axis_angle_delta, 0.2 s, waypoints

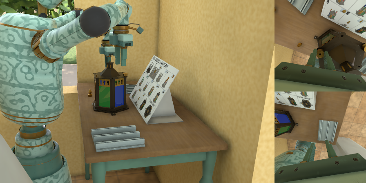R 359 -280 1102, -1 -1 -100, 20 -98 0, 34. L 435 139 990, 1 0 -100, 2 -100 0, 24. Base. Camera -42 -1389 1336, 38 88 -29, 92 -39 2

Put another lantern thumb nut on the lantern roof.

right position: 0.0 0.0 0.0; rotation: -0.12 -0.13 -0.98 0.5
left position: -0.3 -0.1 -0.4; rotation: -0.01 0.02 1.00 31.0; gripper: 1.4
base: 0.0 0.0 0.0
